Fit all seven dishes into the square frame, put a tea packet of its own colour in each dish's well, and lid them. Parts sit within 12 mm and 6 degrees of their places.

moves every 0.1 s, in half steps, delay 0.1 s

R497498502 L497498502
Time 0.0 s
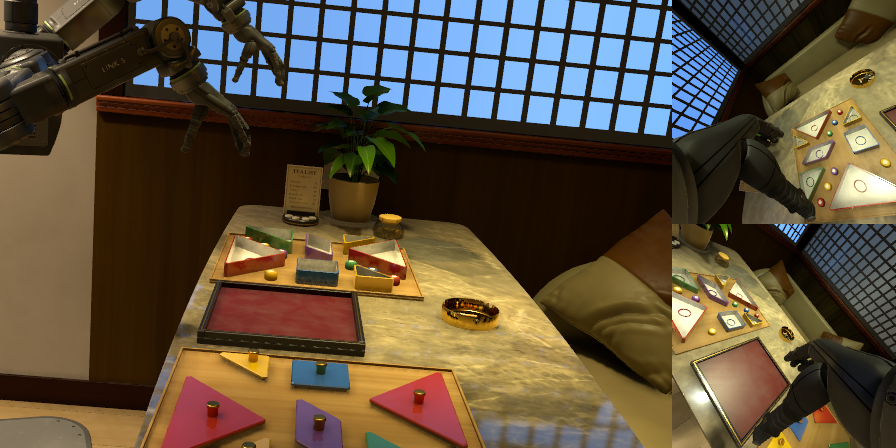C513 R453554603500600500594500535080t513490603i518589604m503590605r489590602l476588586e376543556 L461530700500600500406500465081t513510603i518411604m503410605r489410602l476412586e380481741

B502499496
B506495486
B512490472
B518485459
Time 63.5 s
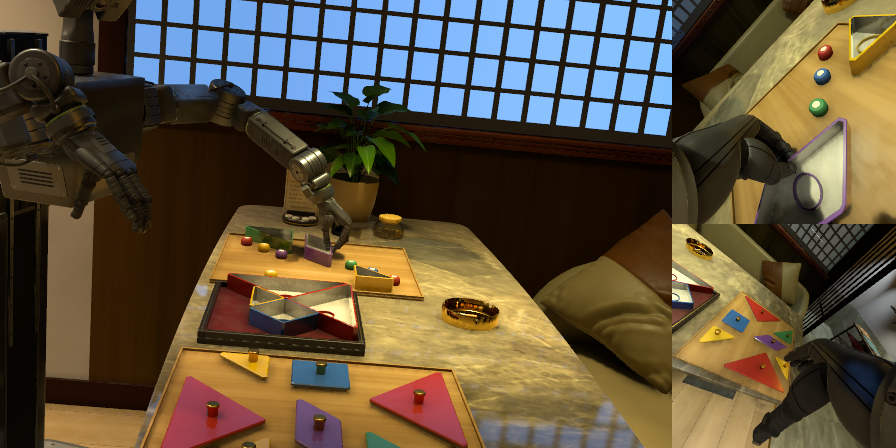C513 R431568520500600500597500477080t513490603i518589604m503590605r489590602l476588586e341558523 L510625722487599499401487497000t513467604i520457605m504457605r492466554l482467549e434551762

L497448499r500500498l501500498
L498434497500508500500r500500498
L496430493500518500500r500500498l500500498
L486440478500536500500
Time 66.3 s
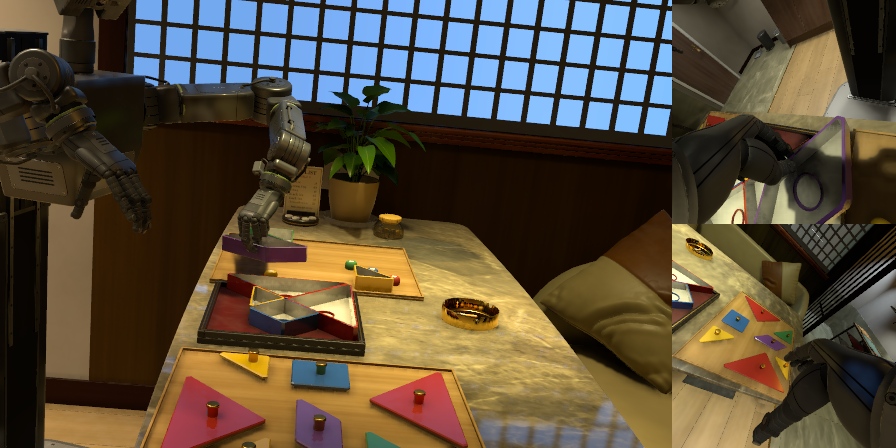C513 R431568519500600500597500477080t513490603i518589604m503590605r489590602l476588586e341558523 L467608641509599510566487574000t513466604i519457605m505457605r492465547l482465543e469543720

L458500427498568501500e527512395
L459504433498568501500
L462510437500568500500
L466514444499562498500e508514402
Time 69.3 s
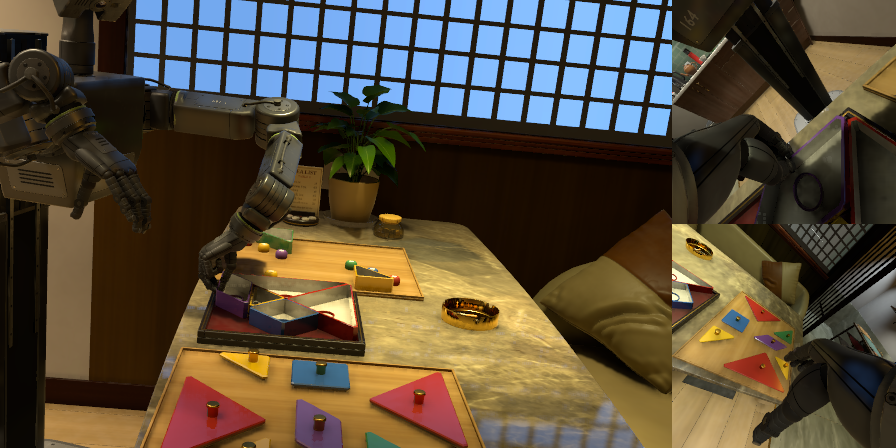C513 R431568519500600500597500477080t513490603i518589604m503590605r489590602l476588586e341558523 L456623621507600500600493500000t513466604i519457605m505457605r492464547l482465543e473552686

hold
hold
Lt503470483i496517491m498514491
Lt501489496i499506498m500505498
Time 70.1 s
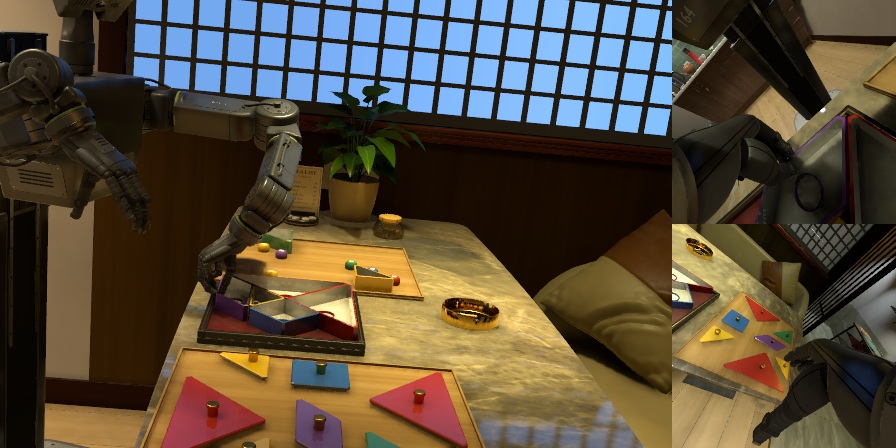C513 R431568519500600500597500477080t513490603i518589604m503590605r489590602l476588586e341558523 L456624620507600499600493500002t513470604i520455605m505456605r492464547l482465543e473552686

Lt500504500i500494500m500493500r500501501l500500501
Lt500511500i500489500m500488500r500503503l500501503
Lt500509500i500490500r500501505
Lt500505500i500493500r500500503l501501504
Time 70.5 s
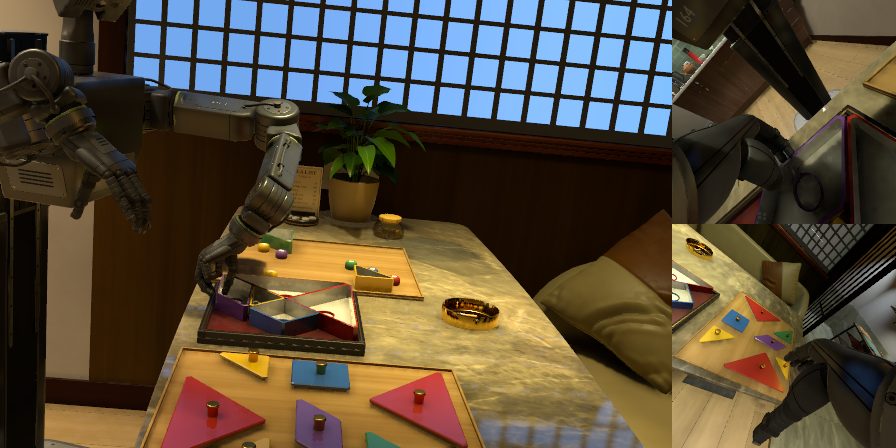C513 R431568519500600500597500477080t513490603i518589604m503590605r489590602l476588586e341558523 L456624620507600500600493500020t513478604i520445605m505445605r492466550l482466545e473552686

Lr500500502l500500503
Lm500499500r500499503
hold
Lr500500503l500500501
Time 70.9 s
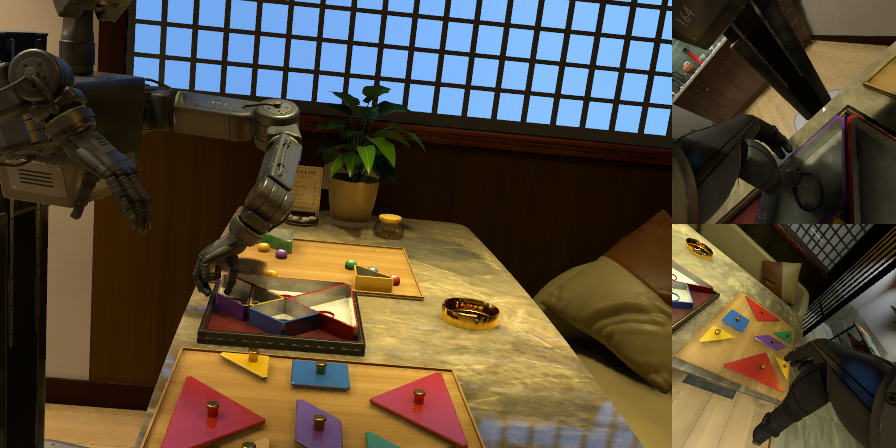C513 R431568519500600500597500477080t513490603i518589604m503590605r489590602l476588586e341558523 L456624620507600500600493500024t513479604i520442605m505443605r492465553l481466548e473552686

L499496503
L499494503l501501502
L499490503l501501501
L498484501
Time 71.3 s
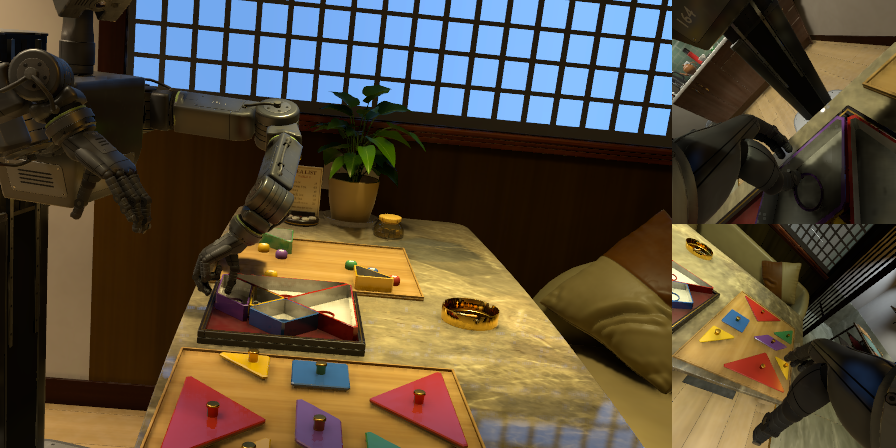C513 R431568519500600500597500477080t513490603i518589604m503590605r489590602l476588586e341558523 L456623621507600499600493500024t513479604i520442605m505442605r492466555l482467550e473552687

L498474501
L497454502e500474504
L498438504e499452505
L499434503e496440498
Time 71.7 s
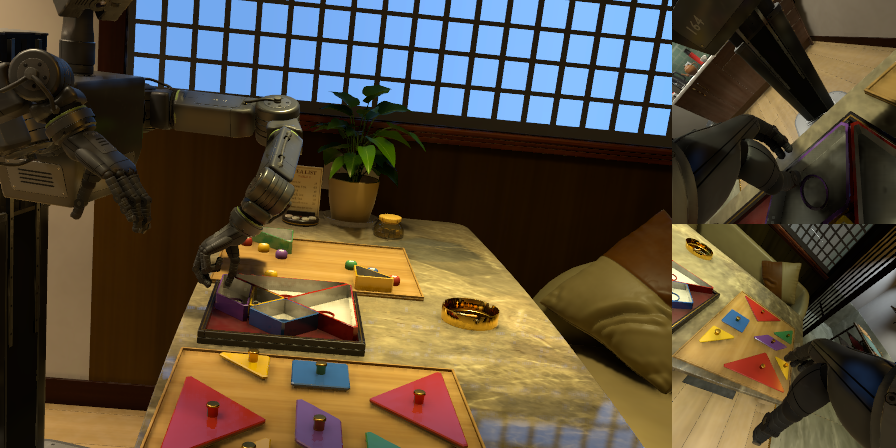C513 R431568519500600500597500477080t513490603i518589604m503590605r489590602l476588586e341557523 L456617621507600499600493500024t513479604i520442605m505442605r492466555l482467550e473548687

L498442501e496448500
L498462501e496468498
L498480501
hold
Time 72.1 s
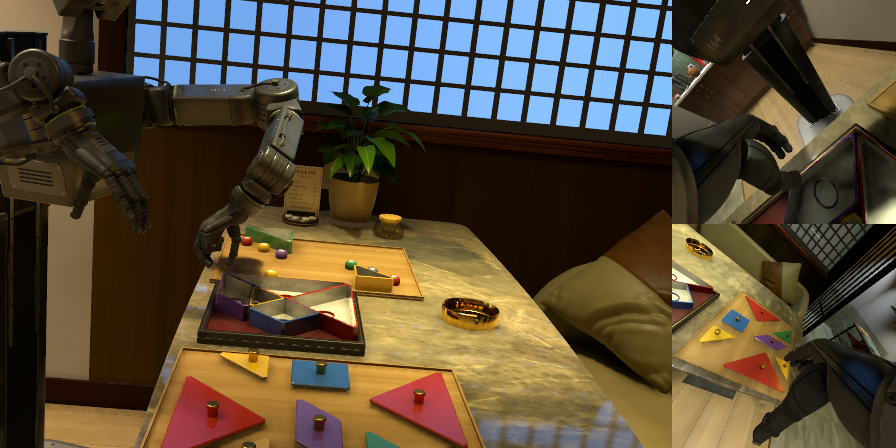C513 R431568519500600500597500477080t513490603i518589604m503590605r489590602l476588586e341557523 L456609620507600499600493500024t513479604i520442605m505442605r492466555l482467550e473541688

hold
hold
hold
B501494504
B502483512
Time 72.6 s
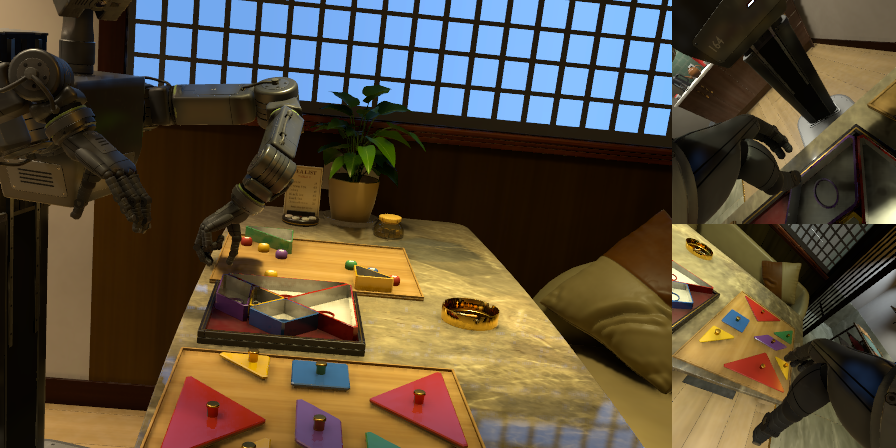C513 R431568519500600500597500477080t513490603i518589604m503590605r489590602l476588586e341557522 L456609620507600499600493500024t513479604i520442605m505442605r492466555l482467550e473541687

B503470520
B505460527
B506452533
B507447537
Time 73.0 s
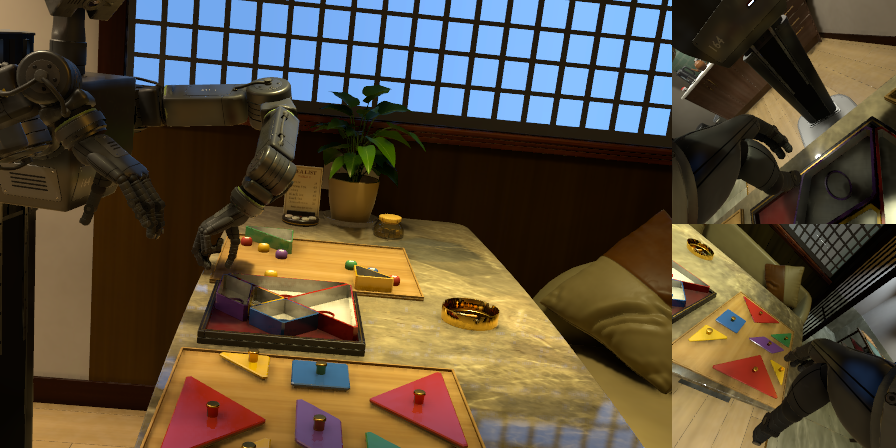C513 R439568508500600500599500485080t513490603i518589604m503590605r489590602l476588586e350557504 L456609611507600500599493508024t513479604i520442605m505442605r492466555l482467550e468541679

B508444538
B508444538
B507448536
B506454532
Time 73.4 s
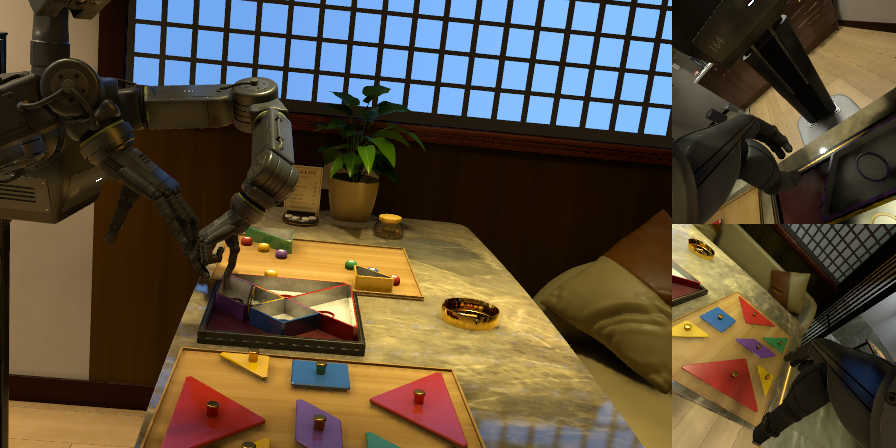C513 R453568493500600500600500496080t513490603i518589604m503590605r489590602l476588586e364557479 L458609597507600501598493519024t513479604i520442605m505442605r492466555l482467550e462541666

B505462526
B503472519
B502485511
hold
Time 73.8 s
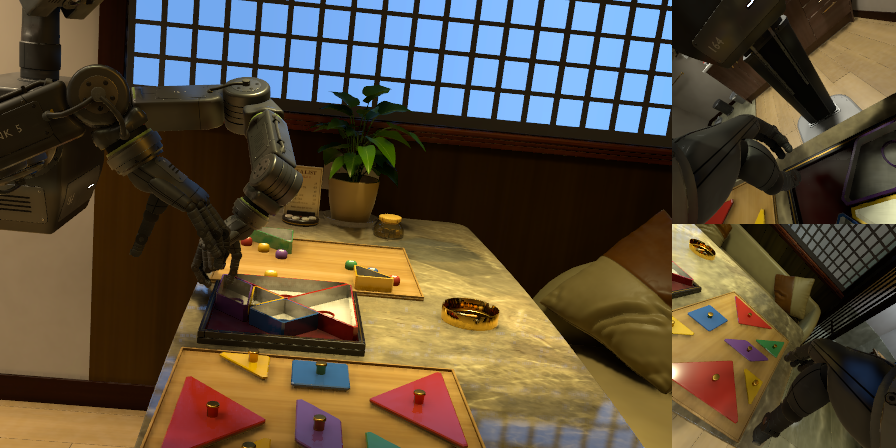C513 R461568486500600501600500502080t513490603i518589604m503590605r489590602l476588586e373557467 L460609590507600502597493525024t513479604i520442605m505442605r492466555l482467550e459541660

hold
hold
hold
hold
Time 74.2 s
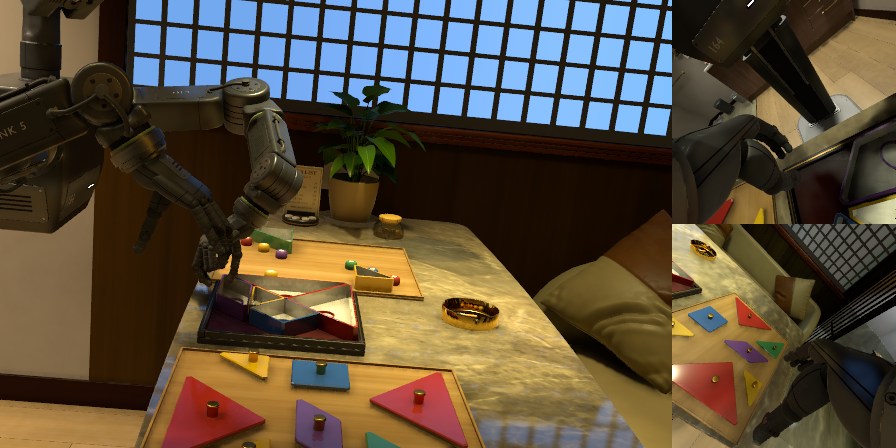C513 R460568487500600500600500502080t513490603i518589604m503590605r489590602l476588586e373557467 L460609591507600501597493525024t513479604i520442605m505442605r492466555l482467550e459541660

hold
hold
hold
L499496503500494500500
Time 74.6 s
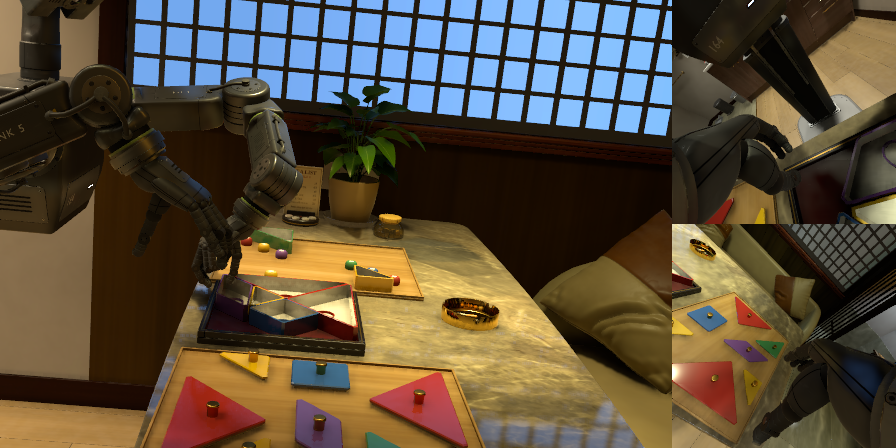C513 R461568486500600500600500502080t513490603i518589604m503590605r489590602l476588586e373557467 L460609591507600501597493525024t513479604i520442605m505442605r492466555l482467550e459541660

L499492503500488500500
L505486509500476500500
L509484515500464500500
L519482528498450501500e486482551
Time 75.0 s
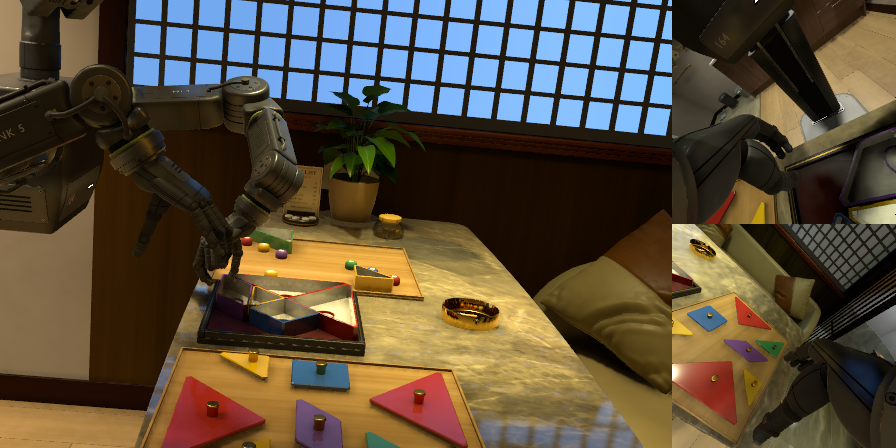C513 R461568486500600500600500502080t513490603i518589604m503590605r489590602l476588586e373557467 L461608591506600502593493536024t513479604i520442605m505442605r492466555l482467550e458540663

L530482538498440501500
L541486548498430501500
L547490558498424501500
L551496560498422501500e466488579
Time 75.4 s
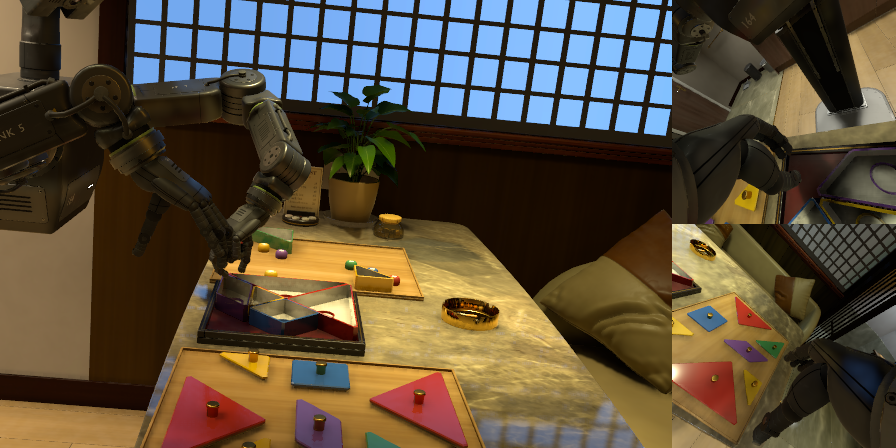C513 R461568486500600500600500502080t513490603i518589604m503590605r489590602l476588586e373557467 L467605599505600504573494568024t513479604i520442605m505442605r492466555l482467550e455537675

L552500562498420501500e465486570
L554502566498420501500e464484564
L557504571498420501500e461486563
L562504575498420501500e461488559
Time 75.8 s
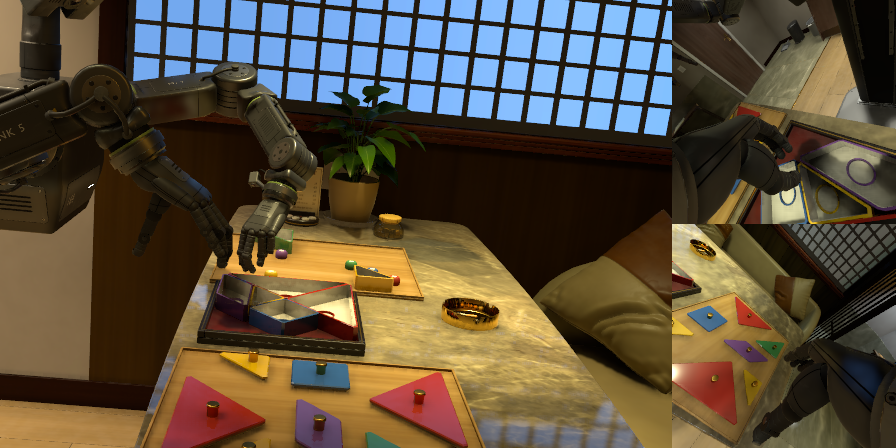C513 R461568486500600500600500502080t513490603i518589604m503590605r489590602l476588586e373557467 L476606609502600504534495594024t513479604i520442605m505442605r492466555l482467550e448535687

L563506576500420500500e460494557
L564506578499420498500e463498551
L563506576499420498500e466502544
L565504575499420498500e468506540
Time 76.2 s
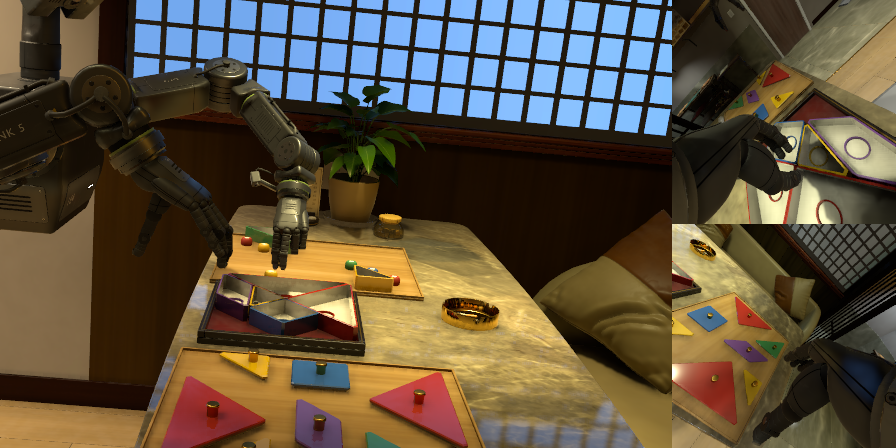C513 R461568486500600500600500502080t513490603i518589604m503590605r489590602l476588586e373557467 L487607622500600504487496599024t513479604i520442605m505442605r492466555l482467550e442534696

L563504576499420498500e470518539
L565504575499420498500e474522534
L564506578499420498500e477516528
L566506577499420498500e485514518
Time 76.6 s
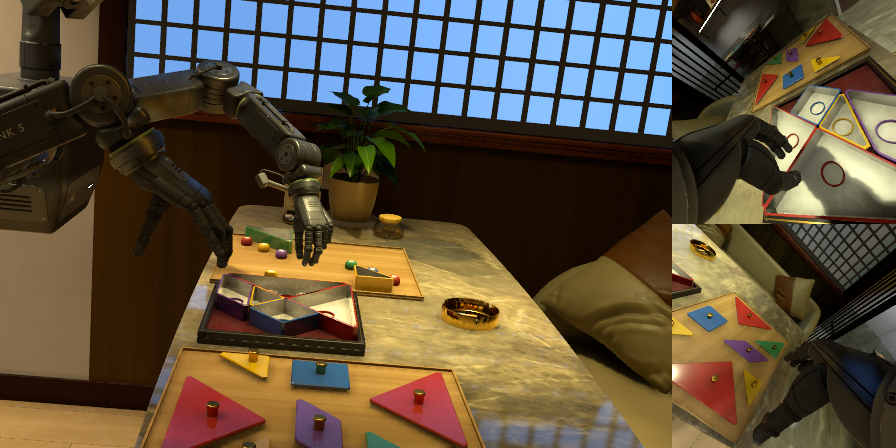C513 R461568486500600500600500502080t513490603i518589604m503590605r489590602l476588586e373557467 L498608635498600503444497583024t513479604i520442605m505442605r492466555l482467550e437537702

L563506576499420498500e489512513
L565506575499420498500e495516508
L565504575501420497500e501514502
L566504577501418497500
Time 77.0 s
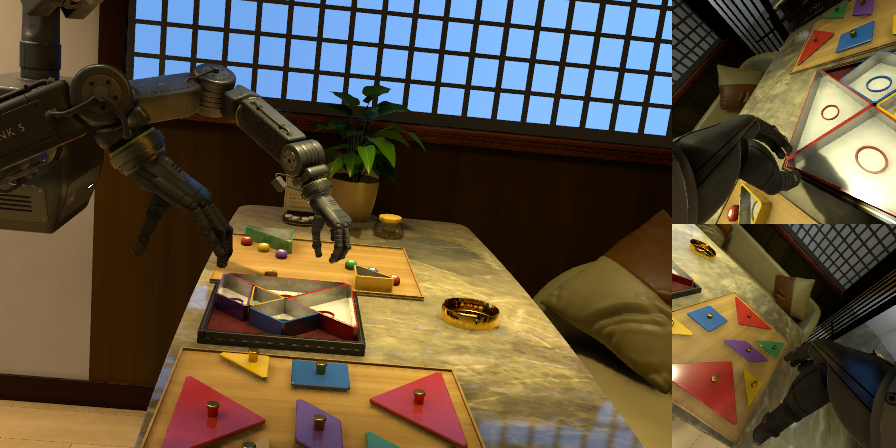C513 R460568486500600500600500502080t513490603i518589604m503590605r489590602l476588586e373558467 L509609648497600500413497548024t513479604i520442605m505442605r492466555l482467550e435539704

L565504575501418497500
L560506571501418497500
L558504568502420496500
L556506565503420498500e533504466
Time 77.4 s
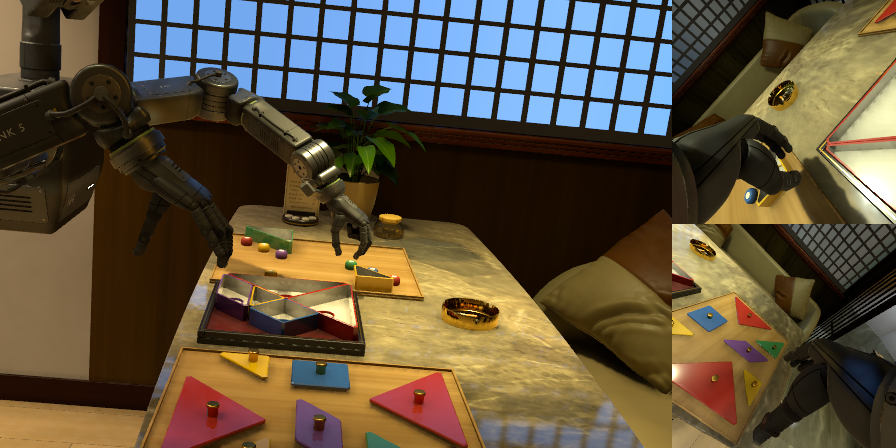C513 R461568486500600500600500502080t513490603i518589604m503590605r489590602l476588586e373558467 L520610660498600499400498503024t513479604i520442605m505442605r492466555l482467550e438541702

L556508565503420498500e538504458
L554512561503418498500e544510450
L550518559503420498500e544514445
L541522548503426498500
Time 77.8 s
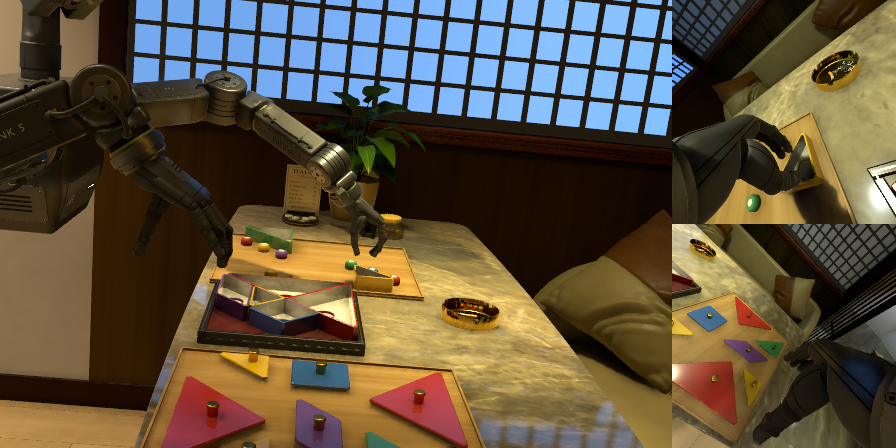C513 R461568486500600500600500502080t513490603i518589604m503590605r489590602l476588586e373557467 L529612671499600499409498458024t513479604i520442605m505442605r492466555l482467550e444542695

L532522537503436498500
L519524524502448499500
L510524513502462499500
L503524505502478499500
